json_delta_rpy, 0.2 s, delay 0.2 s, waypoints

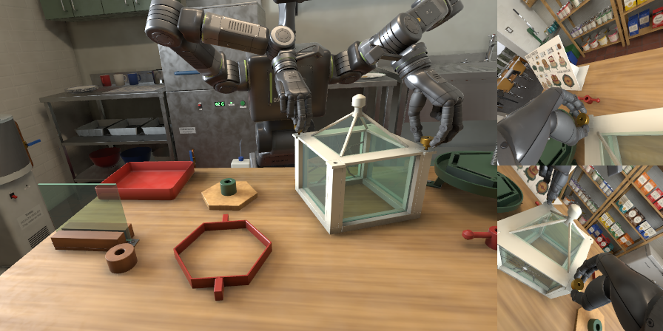R 438 -38 192, 0 -1 -100, 99 14 0, 19, tips 16 30 124, 24 64 125, 6 64 125, -10 41 57, -22 41 52. L 612 194 191, 0 0 -100, -86 -51 0, 19, tips 15 -29 124, 24 -63 125, 6 -63 125, -10 -41 57, -22 -41 52. Base. Camera 1163 -196 399, -92 3 -39, 6 100 -7

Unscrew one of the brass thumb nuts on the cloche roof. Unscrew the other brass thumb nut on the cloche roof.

{"right": {"position": {"x": 0.5, "y": -1.0, "z": 0.5}, "rotation": {"roll": 0.5, "pitch": 0.0, "yaw": 38.9}, "grip": 0.05, "thumb": {"thumb_x": 0.0, "thumb_y": 14.6, "thumb_z": -4.2}, "index": {"index_x": -0.5, "index_y": -6.6, "index_z": -1.4}, "middle": {"middle_x": 0.0, "middle_y": -5.9, "middle_z": -2.2}, "ring": {"ring_x": -0.4, "ring_y": 1.3, "ring_z": -0.8}, "little": {"little_x": -0.1, "little_y": 1.2, "little_z": -1.1}}, "left": {"position": {"x": 0.4, "y": -0.9, "z": 0.2}, "rotation": {"roll": 0.0, "pitch": 0.1, "yaw": 47.5}, "grip": 0.05, "thumb": {"thumb_x": 2.1, "thumb_y": -15.5, "thumb_z": -4.8}, "index": {"index_x": -2.5, "index_y": 8.9, "index_z": -2.6}, "middle": {"middle_x": -0.7, "middle_y": 7.7, "middle_z": -3.7}, "ring": {"ring_x": -1.0, "ring_y": -1.2, "ring_z": -1.1}, "little": {"little_x": 0.2, "little_y": -0.3, "little_z": -0.9}}, "base": {"forward": -0.8, "left": -0.4, "turn_left": 0.0}}
